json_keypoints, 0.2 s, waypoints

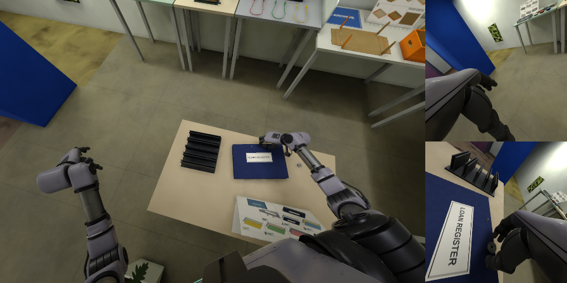R 375 -447 842, 0 -1 -100, 79 62 -1, 38, tips 15 20 124, 23 73 125, 5 73 125, -11 40 66, -27 38 59. L 575 432 1047, 14 -6 -99, -92 -39 -11, 96, tips 15 12 123, 26 -105 124, 5 -106 125, -16 -106 122, -40 -102 103. Base. Camera 212 -21 1702, 34 -14 -93, -37 -93 0
{"right": {"points": [374.3, -445.6, 962.1, 351.9, -465.0, 842.3, 397.4, -429.3, 841.9], "thumb": [15.3, 20.4, 124.0], "index": [22.9, 73.3, 125.2], "middle": [5.0, 73.0, 125.0], "ring": [-11.3, 40.0, 66.3], "little": [-27.0, 37.6, 59.4]}, "left": {"points": [558.5, 438.7, 1165.6, 522.0, 409.2, 1040.8, 628.2, 454.2, 1053.1], "thumb": [15.0, 12.0, 123.1], "index": [25.9, -105.5, 124.4], "middle": [5.0, -106.2, 125.3], "ring": [-16.1, -106.3, 121.7], "little": [-39.7, -102.0, 103.2]}, "base": [0.0, 0.0, 0.000]}

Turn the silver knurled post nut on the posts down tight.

{"right": {"points": [375.8, -446.6, 964.5, 364.4, -473.0, 844.5, 387.7, -420.2, 844.6], "thumb": [15.2, 19.9, 124.5], "index": [22.6, 73.0, 125.3], "middle": [5.0, 73.1, 125.4], "ring": [-11.3, 40.0, 66.4], "little": [-27.3, 37.5, 59.4]}, "left": {"points": [558.8, 439.1, 1166.0, 522.4, 409.4, 1041.3, 628.6, 454.4, 1053.5], "thumb": [15.0, 11.9, 123.1], "index": [25.9, -105.4, 124.4]}}
